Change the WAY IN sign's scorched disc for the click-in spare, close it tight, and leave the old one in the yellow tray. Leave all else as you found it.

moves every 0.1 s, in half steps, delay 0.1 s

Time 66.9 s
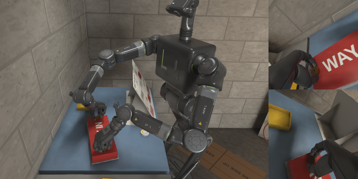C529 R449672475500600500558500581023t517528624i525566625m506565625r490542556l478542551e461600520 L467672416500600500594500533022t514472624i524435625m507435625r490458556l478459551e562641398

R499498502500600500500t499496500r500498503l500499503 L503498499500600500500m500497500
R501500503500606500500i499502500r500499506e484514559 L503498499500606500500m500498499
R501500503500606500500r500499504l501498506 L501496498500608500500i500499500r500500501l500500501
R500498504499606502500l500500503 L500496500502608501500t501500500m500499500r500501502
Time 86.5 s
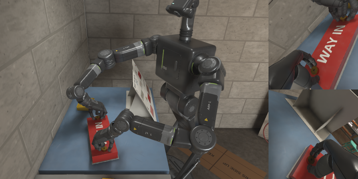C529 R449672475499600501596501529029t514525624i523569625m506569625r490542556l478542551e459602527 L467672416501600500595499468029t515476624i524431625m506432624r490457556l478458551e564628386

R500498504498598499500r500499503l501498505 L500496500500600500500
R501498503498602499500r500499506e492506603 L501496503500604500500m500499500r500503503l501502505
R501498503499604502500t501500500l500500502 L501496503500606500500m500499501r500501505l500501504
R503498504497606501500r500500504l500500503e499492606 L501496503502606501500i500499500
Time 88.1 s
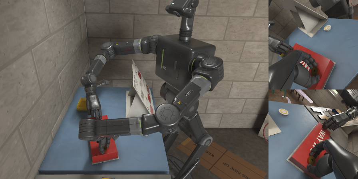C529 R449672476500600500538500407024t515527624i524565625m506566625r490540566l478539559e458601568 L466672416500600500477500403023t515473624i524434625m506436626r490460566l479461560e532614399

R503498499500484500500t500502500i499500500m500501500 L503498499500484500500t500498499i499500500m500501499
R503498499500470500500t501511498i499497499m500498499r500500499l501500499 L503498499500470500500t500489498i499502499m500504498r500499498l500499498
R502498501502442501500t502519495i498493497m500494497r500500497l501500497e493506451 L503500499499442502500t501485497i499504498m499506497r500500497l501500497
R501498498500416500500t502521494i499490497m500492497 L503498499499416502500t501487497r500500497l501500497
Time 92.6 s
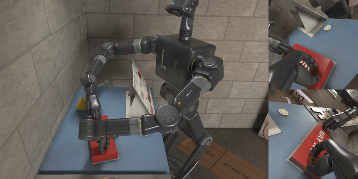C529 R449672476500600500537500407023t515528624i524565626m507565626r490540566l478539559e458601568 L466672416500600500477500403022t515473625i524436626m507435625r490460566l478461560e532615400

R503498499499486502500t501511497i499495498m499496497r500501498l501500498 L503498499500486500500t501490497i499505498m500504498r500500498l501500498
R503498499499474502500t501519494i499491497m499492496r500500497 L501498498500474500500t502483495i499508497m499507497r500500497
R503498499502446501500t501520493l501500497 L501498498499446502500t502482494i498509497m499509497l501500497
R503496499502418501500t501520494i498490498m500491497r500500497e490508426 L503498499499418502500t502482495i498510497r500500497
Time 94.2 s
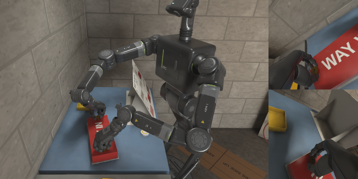C529 R449672476500600500559500581018t516530624i524563625m506563625r490542557l478541551e461601521 L467672416500600500595500532017t515470624i525438625m506437625r490459557l478459551e563635392

L501496498498492499500
hold
Rt499519494r500501500l500501500
Rt499511497i499495498m500495498 Lt501488497i498506498m500504498
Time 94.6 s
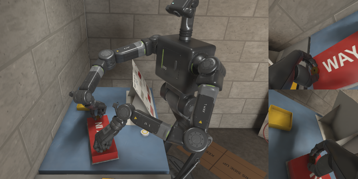C529 R449672476500600501554500584018t516530624i524563625m506563625r490542556l478541551e461600520 L467672416500600500592500539017t515470624i525437625m506437625r490457556l478458551e562637394

Rt500501500i500499500m500499500r500499500l500499500 L501498498500502500500t500499500i500501500m500501500
R502496501500504500500t500499500i500501500m500501500r500499500l500499500 L501498498500504500500t500501500i500499500m500499500
R502498501498506499500t500499500i500502500m500501500 L501498498500506500500t500501500i500499500m500498500
R502498501498524499500t500498500i500502500m500502500 L502498501498524499500t500501500i500498500m500498500
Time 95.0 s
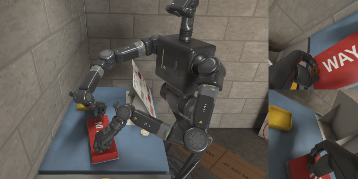C529 R449672476500600501555500584022t516528624i524565625m506564625r490542556l478541551e461600520 L467672415500600500593500537021t516472625i525436626m506436625r490457556l478458551e562637394

R502498501499558502500t500498500i500502500m500502500e495506518 L502498501498560499500t500502500i500498500m500497500
R502498501500590500500t500496500i500503500m500504500 L502498501500590500500t499504500i500494500m500495500r500501502l500501501
R502498501500600500500t500497500r500500501l501500501 L502498501501602498500t499504500i499495500r500502506l501502505
R501498503500602500500r500500503l500500503e484510562 L501496503502604501500i499497500r500501505l500502504
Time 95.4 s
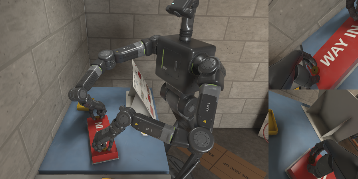C529 R449672475500600500584500554028t515525624i524568625m506568625r490542556l478541551e460601523 L467672415501600499600499496028t515475625i525432626m506432625r490458557l478459551e564632389

R500498504500602500500m500501500r500499503l501499503 L501496503502602501500t500501500r500501503l501502504
R500498504498602499500i500501500r500499507l501498505 L501496503502602501500r500500502l500501504
R503498504497604501500r500499505l500500503e487508600 L500498504503606499500r500500502
R503498504497606501500r500500504l500500503 L500496504503606499500r500500502
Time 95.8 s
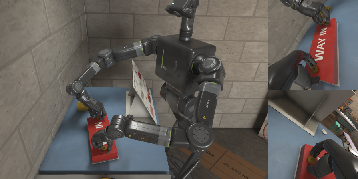C529 R449672475500600501599500488030t515524624i524569625m506569625r490540562l479539555e458604537 L467672415501600499574499433032t515477625i524430626m506430625r490459562l478461557e560625385

R501496503497606501500r500500502l500500503 L501496503502606501500r500500502l501500502
R501498503498606499500r500500502l500500502e504494602 L501496503500606500500t500499500r500500502
R502498501497606501500 L501498503500608500500r500500502
R504498502497594501500r500500501l501500501 L501496503500596500500
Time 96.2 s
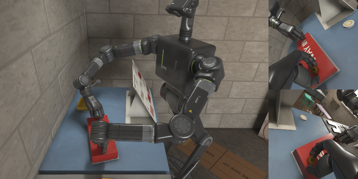C529 R449672475500600501566501425030t515524624i524570625m506569625r490540565l478540558e457604558 L466672415500600500512500401031t515476625i524430626m506430625r490459565l479461559e544620392

R504496500497558501500l501499501 L504496502500558500500r500501501
R504496500 L504498500498524499500
hold
hold
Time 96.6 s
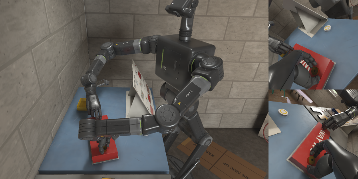C529 R449672476500600500536500407030t515524624i524570625m506569625r490540566l479539559e458601568 L466672416500600500476500403031t515476625i524430626m506430625r490460566l479461560e532615399

hold
hold
hold
R501500503
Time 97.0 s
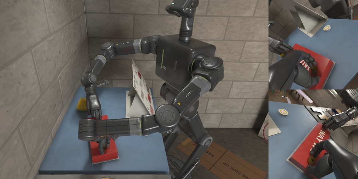C529 R449672476500600500537500407030t515524624i524570625m506569625r490540566l479539559e458601568 L466672415500600500476500403031t515476625i524430626m506430625r490460566l479461560e532615400

hold
R502498501
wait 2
Rt500501500i500499500m501499500 L502498501t500498500i500502500m500501500
R502498501500498500500t500505500i500495500m501495500 L503498504502498501500t500494500i500506500m500505500
R502498501500496500500 L503496504502494501500
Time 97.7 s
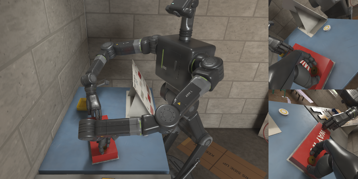C529 R449672476500600500537500407030t515524624i524570625m506569625r490540566l479539559e458601568 L466672415500600499476500403030t515476625i524430626m506430625r490460566l479461560e532615400

R503498499500492500500t500504500i499495500m500495500 L504498502500492500500t500495500i500506500m500505500
R503498499500486500500t500504500i499495500m500499500 L503498499500486500500t500499500i500502500m500502500
R503498499500474500500t500504499i499498500m499498499 L502498501500474500500t501491498i499504499m500502499r500500499l500500499
R502498501500446500500t500512496i499496498m499495497r500500498l500500498e494508456 L503498499499446502500t502483494i499507497m500505497r500500497l500500497
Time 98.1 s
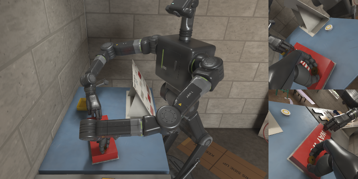C529 R449672476500600500542500409022t516528625i524564626m507565626r490540566l479539559e458602567 L466672416500600500482500402021t515473625i524436626m506436625r490460566l479461560e533616399

R502498501502420501500t501518494i499493497m499491496r500500497 L502498501499420502500t503477492i498510496m500508496
R503496499500402500500t500514496m500493498l501500497 L504498500502402501500t503481494i499508497m500506498r500500497l501500497
R504496497500400500500t500515495i499492497m500492497r500500497 L504496502502398501500t504480493i498510497m499507498r500500497l501499497
R503496499500398500500t500517495i499491498m500491497r500500497l501501497e498498390 L504496502502396501500
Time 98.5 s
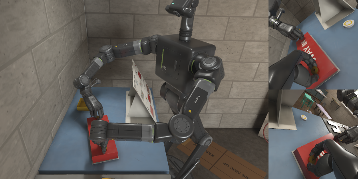C529 R449672476500600500579500438019t516531624i523564625m506564625r490540563l479539557e457604556 L466672416500600499529499404018t514470624i524437625m506437624r490460563l479461557e546622391

R503496499500396500500t500518494 L504496502499398502500r500500497l500500498
R503496499502398501500r500500497l500500498 L503496504501400503500r500500497l500500498
R504496500502402501500i499492497l500500498 L501496503501402503500
R504496500502402501500r500501497l500500498e516486416 L501496503500400500500
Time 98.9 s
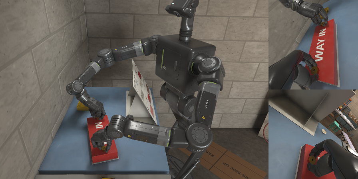C529 R449672476500600499600500503018t516530624i524563625m506563625r491540560l479540554e458604537 L467672416501600499583499444018t514469624i523436625m505437624r491460559l479461554e561626385

R504496502502398501500 L501496503500398500500r499499498l500499499
R504496502502396501500t499519494l500501499 L501496503499398502500
R504496502502400501500r499501498l500501499e512482457 L501496503499400502500
R504496502502434501500 L501496503497432501500t504481494r500498499l500499499
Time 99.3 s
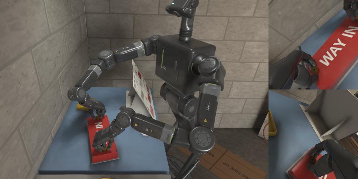C529 R449672476500600500576500565018t516530624i524563625m506563625r491541558l479540552e460601523 L467672416500600501600500509018t514469624i524436625m505437624r490459557l479460552e564632388

R502496501502470501500 L499496502497468501500
Rr500502499l500501499
R504496502500498500500 Lt504483495i499510497m500506498r500499499
Lt504481494i499511497m500506497
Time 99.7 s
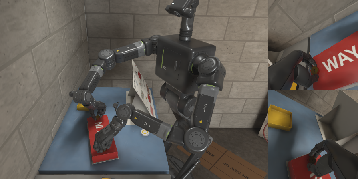C529 R449672476500600500554500584018t516530624i524563625m506563625r490542556l478541551e461600520 L467672416499600500592501538018t514470624i523436625m505438624r490458556l478459551e562635393

Lt504482494i499510497
Rt498519494 Lt504480493
Rt499511497i499496499m500495498 Lt502489497i499506498m500503499
R504496502499502502500t500501500i500499500m500499500 L501496503t500499500i500501500m500501500
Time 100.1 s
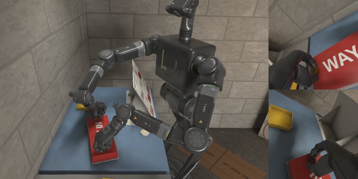C529 R449672476500600500553500585018t516530624i524563625m506563625r490543556l478542551e461600520 L467672416500600500593500538018t514470624i524437625m505438624r490457556l478459551e561635393

R502498501499504502500t500499500i500501500m500501500 L501496503500502500500t500501500i500499500m500499500
R501498503500506500500t500499500i500502500m500502500 L501496503500506500500t500501500i500498500m500498500
R501498503500524500500t500498500i500502500m500502500 L501498503500524500500t500501500i500498500m500498500
R501498503500560500500t500498500i500503500m500502500 L502498501500560500500t500502500i500497500m500497500
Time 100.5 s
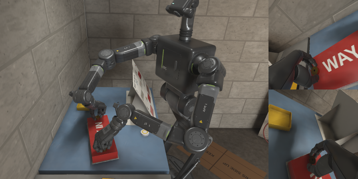C529 R449672476500600500556500583023t516528624i524565625m506566625r490543556l478542551e461600520 L467672416500600500594500535022t514473624i524435625m505436624r490457556l478459551e561635393

R501498503499590502500t500497500i500503500m500503500e490516531 L502498501501588498500t501504500i500496500m500495500r500501502l500501502
R501498503500602500500m500503500r500499502l500499501 L502498501500602500500m501494501r500502506l501502505
R501498503500602500500t499498500r500496504l501498505 L502498501500602500500i499498500m501497501r500501504l500501504
R500500504500600500500i500501500r500499505l500499504e482510575 L502496501502600501500r500502504e476456480
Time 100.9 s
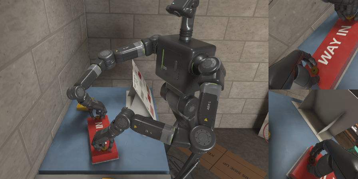C529 R449672476500600501592500538029t516525624i524568625m506569625r490543557l478541551e460602526 L467672416501600499598499478030t515476624i524431625m506430625r490459559l478460554e564629386

R500498504499598502500t499499500i500501500m500501500r500499503l501498504 L500496500502600501500r500501505l500500502
R501498503497600501500r500501504l500499504 L500496500502602501500
R501498503497604501500r500500504l501499504e492504603 L501498503500606500500
R501498503498606499500 L501496503500606500500r500500502l500500502
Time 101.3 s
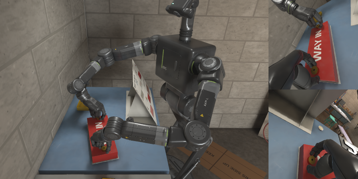C529 R449672476499600501596501472031t515524624i524569625m506570625r490541562l478539557e457604542 L467672415500600500562499422031t515477624i523431625m506430625r490460565l478460557e557622385

R503498504498606499500r500500502 L501496503500606500500
R504498502497606501500l500500501e507488597 L503498504500606500500
R504496502497598501500r500499501 L503496504500600500500l501500501e401458560
R504496500497562501500r500499501 L504496502500564500500l501501501
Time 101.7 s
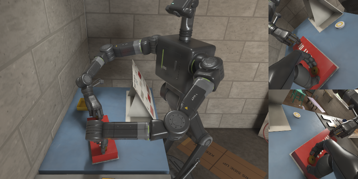C529 R449672476500600501553501415031t515524624i524569625m506570625r490541565l479539559e458603562 L466672416500600500496500400031t515477624i523431625m506430625r490460566l478460559e540618393

hold
hold
hold
hold
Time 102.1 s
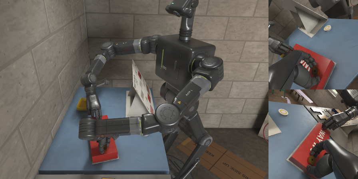C529 R449672476500600500537500407031t515524624i524569625m506570625r490540566l479539560e458601568 L466672416500600500476500403031t515477624i523431625m506430625r490460566l479461559e532614399

hold
Rt500503500i500498500m500496500 L503498499t500496500i500503500m500503500
R502498501500498500500t500505500i500496500m500495500 L503498499500498500500t500495500i500505500m500505500
R502498501500496500500m500495500 L504498497500496500500t500495500i500505500m500505500
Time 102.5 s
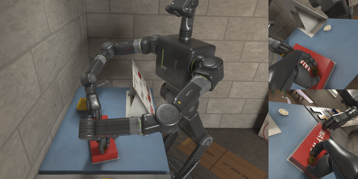C529 R449672476500600500537500407028t515525624i524568625m506568625r490540566l479539560e458601568 L466672416500600500477500403028t515475624i523432625m506432625r490460566l479461559e532614399

R503498499500492500500t500505500i500496500m500495500 L503498499500492500500t500498500i500505500m500505500
R503496499500486500500t499500500i500496500 L503498499500486500500t500497499i500501499m500501499
R503496499500474500500t500501499i499500500m500499499 L502498501500474500500t501490497i500504498m500504498r500499498l500499498
R503498499502446501500t500509497i499497499m500497498r500500499l500500499 L503498499500446500500t502481494i499507497m499507496r500500497l500500497
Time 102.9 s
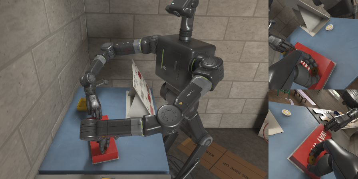C529 R449672476500600500543500410022t515528625i524565625m506564626r490540566l479539560e458602567 L466672416500600500484500401022t515472624i524436625m506435625r490460566l479461559e534614397

R504500500502418501500t501517495i499494498m500493497r500500497l501500497 L503498499500418500500t502483495i499507498r500500497l501500497
R504498500500402500500t502521494i499489497m500490496e492510409 L503498499499402502500t502487497i499505499m500506498r500500497l501499498e591524445
R504496500500398500500r500500497l501501497 L502496501501398503500i499506499m500506498r500500497l501499498
R504496500500398500500r500500497l501500497 L502496501501398503500t501487496m500507498r500500497l500500498
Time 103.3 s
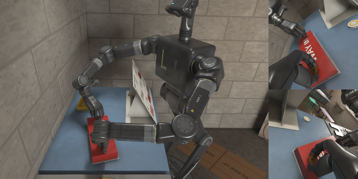C529 R449672476500600500584500445018t515530624i524564625m506562625r490540563l479539557e457604556 L466672415500600499537499407019t515470624i524436625m506436625r490460562l479460556e546619389

R504498502500398500500e505494391 L502498501502398501500t501485495i499508498m499508497r500500497l500500498
R504498502502396501500t502520493r500500497l500500498 L502498501502398501500t502482494i498509497m500509496r500500497l500500498e558530493
R504496502502398501500l500500498 L502498501502398501500l500499498e544552515
R504498502502398501500r500501497 L502498501500396500500t502481494i498510497m500510496r500499498l500499498
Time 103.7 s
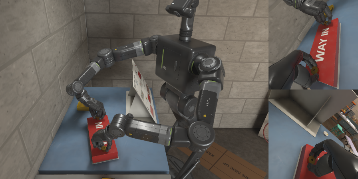C529 R449672476500600499599500512018t515530624i524564625m506562625r491540560l479539554e458603537 L467672416500600500587500452018t515470624i524437625m506436624r491460559l479460553e561622383

R501498503502398501500l500501498 L502498501500396500500
R501496503502396501500 L500498500497396501500
R501496503502404501500r499501499e511482458 L500496500499404502500r499499499l500499499
R501496503502436501500 L500496500499436502500
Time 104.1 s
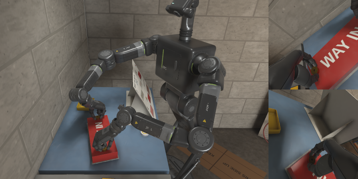C529 R449672475500600500569500572018t516530624i524564625m506562625r491541557l479540552e461601523 L467672416500600500598500518018t515470624i524437625m507436624r491459557l479459552e564632389

Rr499501499l500501499 L500496500499470502500
L501496498498492499500t501487496i499507498m499507498r500499499
Lt501485496
Rr500501499l500501500 Lt501483495i499508498m499508497r500498499
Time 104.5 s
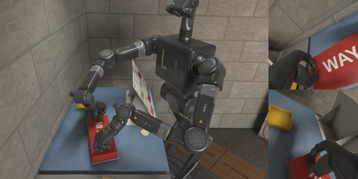C529 R449672475500600500554500584018t516530624i524564625m506562625r490542556l478541551e461600520 L467672416500600500592500539019t515470624i524437625m506436625r490458556l478458551e561635393

Rt501510497i499495498m500496498r500501500 Lt500491498i499504499m500504499r500499500
R501498503t501500500i500500501m500499500r500499500l500499500 L500498500500502500500t500499500i499500500m501500500r500501500
R501498503499502502500t500499500i500501500m500501500r500499500l500499500 L500498500500504500500t500501500i500499500m500499500
R501498503499506502500t500499500i500501500m500502500 L502498501500508500500t500501500i500498500m500498500
R501498503500528500500t500499500i500502500m500502500 L502498501498528499500t500501500i500498500m500498500
R501498503500564500500t500498500i500503500m500503500 L502500501498564499500t500502500i500497500m500497500
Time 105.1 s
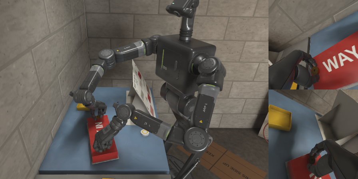C529 R449672476499600500555500583022t516528624i524566626m506564625r490541556l478541551e461600520 L467672416500600500593500537022t516473624i524435625m506435625r490458556l478458551e561635392

R501498503500590500500t500496500i500503500m500503500 L502498501500592500500t500503500i500497500
R501498503498602499500e485512549 L502498501502604501500m500498500r500500502l500501501
R501498503498602499500m500503500r500500502l501500501 L501496503502604501500i500498500m500498500r500500504
R501498503497598501500i500501500r500499504l501500503 L499496502502598501500r500501503l501502505
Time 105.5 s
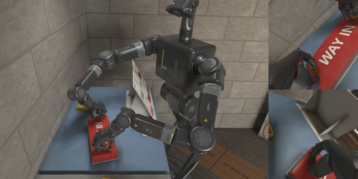C529 R449672476500600501590500544029t515525624i524569626m506567625r490541556l478541551e460602526 L467672415501600499599499485028t515475624i524432625m507432625r490459556l478458551e564628386

R501498503499598502500l501499503 L499494502502598501500r500501506l500501504
R501498503500602500500m500501500r500499506l501499506e490506597 L500496504502602501500l500501503
R502496501498604499500 L500496504502604501500t500501500r500500504l500500502
R504498502497606501500r500500504l500499504e497498606 L501496503502608501500r500500502
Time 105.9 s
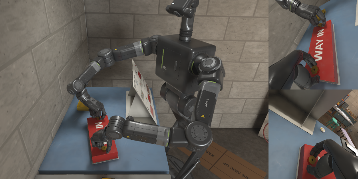C529 R449672476499600501598501479031t515524624i524570626m506569625r490540561l479540555e457604543 L467672415501600499568499427030t515475624i524431625m507430625r490460563l478460555e557623385

R504498502497606501500r500500502l500500502 L501496503500608500500r500500502l500500502
R504498502497606501500r500500502 L501496503500608500500
R503496499497594501500e507480575 L503496504500594500500l500500502e403454557
R504496500496558500500 L504496502500558500500
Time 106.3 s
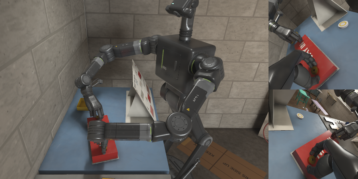C529 R449672476500600502559501419031t515524624i524570626m506570625r490540565l479539559e458603563 L466672416500600500502500400031t515476624i524431625m507430625r490460565l478460558e539618394

L504498497498524499500
R505498498 L504500497
Ll501501501
hold
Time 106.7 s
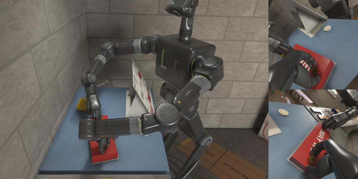C529 R449672476500600500537500407031t515524624i524570626m506570625r490540566l479539559e458601568 L467672416500600500476500403031t515476624i524431625m507430625r490460566l478460559e532614399

hold
Rt500503500i500495500m500496500 Lt500496500i500504500m500504500
R502498501502498501500t500504500i500494500m500495500 L502498501499498502500t500495500i500505500m500505500
R503498499502496501500t500504500i500494500m500495500 L502498501499496502500t500495500i500505500m500505500
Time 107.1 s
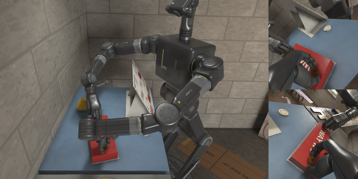C529 R449672476500600500537500407030t515524624i524569626m506569625r490540566l479539559e458601568 L466672416500600500476500403029t515476624i524431625m507431625r490460566l479461560e532614399

R501498498500492500500t500504500i500495500m500495500 L503498499500492500500t500496500i500505500m500505500
R503498499500486500500t500504500m500501500 L503498499500486500500t500496499i499502499m500501499
R502498501500474500500t500503499i499497499m500499499 L503498499500474500500t501489497i499505498m499504498r500500498l500500498
R502498501502446501500t500510497i498494498m500495498r500501498l500500499 L503500499500446500500t502483494i498507497m499507496r500500497l501500497
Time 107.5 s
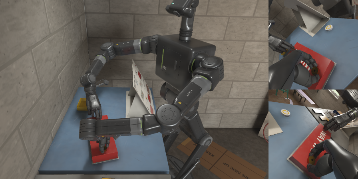C529 R449672476500600500542500409021t516528624i524563626m506565626r490540566l479539559e458602567 L466672416500600500482500402021t515472625i524436626m507436626r490460566l479461560e533614398

R500498500500418500500t501517495i498491497m500490497r500500497l501500497 L503498499502418501500t502483495i499508498m499508497
R501498498500404500500t500513496m500492497e492508409 L503498499502402501500t502482494i499509497m500508497r500500497l501499497e590526447
R503496499500398500500t500515496i499490497m499492497r500500497 L502498501502398501500t502482494i499510497m500508497r500500497
R503496499500398500500t499517494i499490496m499491496r500500497l500500498 L504498502500398500500t503481494i498511497m500509497l500500498
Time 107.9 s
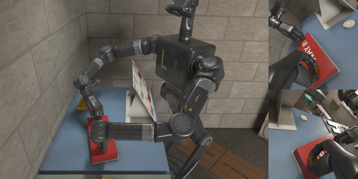C529 R449672476500600500579500438018t517530624i524563626m507564625r490540563l479539557e457604556 L466672416500600499529499404018t515469624i524436625m506437624r490460563l479461557e547619389

R501496498500396500500t499518494l500500498 L504498502499398502500r500500497l500500498
R501496498502398501500r500500497l500500498e511488397 L503498504501400503500l500500498e558532493
R503496499502398501500l500501498 L501498503502400501500e544552515
R503496499502398501500 L501498503502398501500m500508497r499499498l500499498
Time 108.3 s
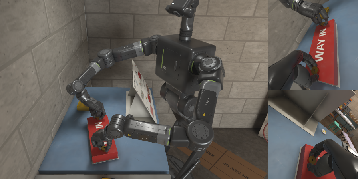C529 R449672476500600500600500503018t517530624i524562625m506563625r490540560l479540555e458604537 L467672416500600499583499445017t515470624i524437625m506438625r491460559l479460554e561622383

R502496501502398501500r500501498l500501498 L501498503500398500500
R502496501502396501500 L501498503500396500500
R503496499502404501500e510478456 L501498503500402500500r500499499l500499499
R503496499502436501500r500501499l500501499 L500498500500434500500
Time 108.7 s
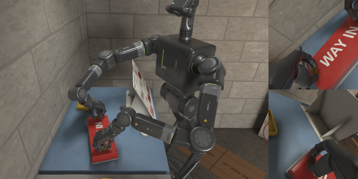C529 R449672476500600500575500566018t517530624i524562625m506563625r490541558l478541552e460602523 L467672416500600500599500510017t515470624i524437625m506437625r490459557l479459552e564632389

R502496501500472500500 L500498500498470499500
Lr500499499
Rt498518494r499501499
hold
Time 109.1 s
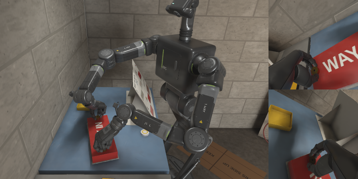C529 R449672476500600500554500584018t517530624i524562625m506563625r490542557l478542551e461599520 L467672416499600500592501538017t515470624i524437625m506438625r490458556l478459551e562636393

Rt499509498i499495499m500496499 Lt502490497i499505498m500504498
Rt501500500i500500501m500499500r501499501 L502498501501502498500t499500500i500501500m500501500
R503496499500502500500t500499500i500501500m500501500 L502498501501504498500t500501500i500499500m500499500
R502498501500506500500t500499500i500501500m500501500 L502498501500506500500t500501500i500498500m500498500
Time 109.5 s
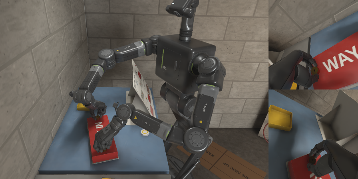C529 R449672476500600500554500584019t517529624i525563625m506564625r490542556l478542551e461599520 L467672416499600500592501538019t515471624i524437625m506437625r490458556l478459551e561636393

R502498501500528500500t500498499i500502499m500502499 L502498501498526499500t500501500i500498500m500498500
R502498501500564500500t500497499i500502499m500502499 L502500501498564499500t500502500i500497500m500497500
R501498503500590500500t500497500i500504500m500503500 L502500501501592498500t500504500i500496500m500496500
R501498503499600502500e486514551 L502498501500600500500t500503500i500497500
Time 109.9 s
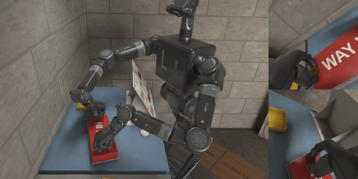C529 R449672475500600500570500572024t517527623i525565625m506566625r491541557l478542551e461601522 L467672416500600499598500519024t514473624i525434625m506435625r490458556l478459551e563633390

R501498503499600502500i500502500 L501496503502600501500r500502502l500501501
R501498503500598500500t499499500i499501500m500501500r499500503l500500503 L501496503502598501500i499499500m500499500r500501503l500501503
R502498505498598499500t499499500i499501500r499499504l501498505e485510585 L500496500502600501500m501499500r500501507l501503504
R502498505498602499500i499501500m500501500l500499503 L499496502500602500500l501501505
